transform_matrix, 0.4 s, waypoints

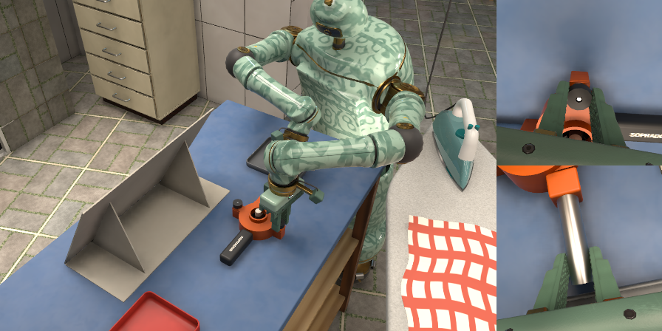R 562 177 839, 53 18 -83, 33 -94 0, 24. L 671 307 870, 0 0 -100, 98 18 0, 24. Base. Camera 1200 868 1722, -46 -60 -66, -79 61 0
right matrix: 0.780 0.330 0.532 0.562 0.275 -0.944 0.183 0.177 0.562 0.003 -0.827 0.839; gripper: 0.024
left matrix: -0.184 0.983 0.000 0.671 0.983 0.184 -0.004 0.307 -0.004 -0.001 -1.000 0.870; gripper: 0.024
base: 0.000 0.000 0.000

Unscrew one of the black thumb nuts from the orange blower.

right matrix: 0.780 0.327 0.533 0.562 0.272 -0.945 0.182 0.177 0.563 0.003 -0.826 0.840; gripper: 0.000
left matrix: -0.888 0.460 0.001 0.672 0.460 0.888 -0.003 0.307 -0.002 -0.002 -1.000 0.870; gripper: 0.000
